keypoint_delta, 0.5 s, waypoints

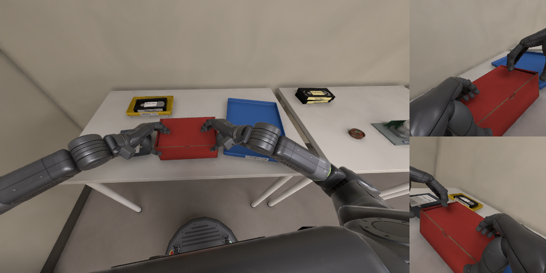R 15 421 330, -46 88 11, -38 -30 87, 71, tips 15 4 124, 21 89 125, 4 90 125, -12 90 122, -27 91 109. L -159 420 315, 43 88 21, -24 33 -91, 72, tips 15 -3 124, 21 -90 125, 4 -90 125, -12 -90 121, -28 -92 108. Base. Head -9 49. Camera 550, 0 78 63, 100 0 0

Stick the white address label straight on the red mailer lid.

R501466534541502548547530458t500521500i500476500m500476500r500476500l500475501 L463483460480489603446485535t500483500i500519500m500517500r500517500l500519501
